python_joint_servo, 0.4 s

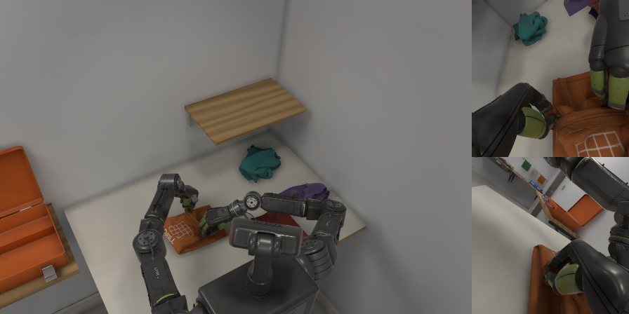R joints 51 54 -66 106 105 -36 -45, 452 -93 47, 11 38 -92, 28 87 40, 0, tips 16 49 120, 17 61 126, 4 55 124, -13 52 122, -28 54 110. L joints 82 -5 -85 37 94 -63 -30, 595 -83 49, -6 16 -99, -36 92 17, 0, tips 17 -46 121, 18 -60 126, 5 -56 125, -12 -52 122, -28 -54 109. Torso joints 365. Base. Camera -413 395 1429, 59 -41 -70, -53 -85 5
right.servo_j([0.896, 0.943, -1.149, 1.853, 1.828, -0.636, -0.780])
right.gripper.move(0.000)
right.move_thumb(0.016, 0.049, 0.120)
right.move_index(0.017, 0.061, 0.126)
right.move_middle(0.004, 0.055, 0.124)
right.move_ring(-0.013, 0.052, 0.122)
right.move_little(-0.028, 0.054, 0.110)
left.servo_j([1.428, -0.093, -1.484, 0.643, 1.637, -1.095, -0.522])
left.gripper.move(0.000)
left.move_thumb(0.017, -0.046, 0.121)
left.move_index(0.018, -0.060, 0.126)
left.move_middle(0.005, -0.056, 0.125)
left.move_ring(-0.012, -0.052, 0.122)
left.move_little(-0.028, -0.054, 0.109)
torso.move(0.365)
base.move(0.000, 0.000, 0.000)

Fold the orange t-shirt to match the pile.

right.servo_j([0.833, 0.959, -1.111, 1.820, 1.910, -0.642, -0.909])
right.move_thumb(0.019, 0.070, 0.108)
right.move_index(0.019, 0.038, 0.117)
right.move_middle(0.004, 0.049, 0.120)
right.move_ring(-0.013, 0.053, 0.122)
right.move_little(-0.028, 0.055, 0.110)
left.servo_j([1.406, -0.151, -1.487, 0.563, 1.624, -1.077, -0.540])
left.move_thumb(0.019, -0.071, 0.107)
left.move_index(0.020, -0.039, 0.117)
left.move_middle(0.004, -0.048, 0.121)
left.move_ring(-0.013, -0.052, 0.122)
left.move_little(-0.028, -0.053, 0.109)
